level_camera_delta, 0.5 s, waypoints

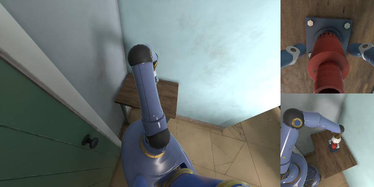R 87 637 592, 0 100 1, 68 -1 73, 70, tips 0 -43 146, 37 22 146, -37 21 146. Base. Camera 1545, 0 81 59, 100 0 0

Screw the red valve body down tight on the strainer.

R500500500500373500501t500500500i500500501m500500500
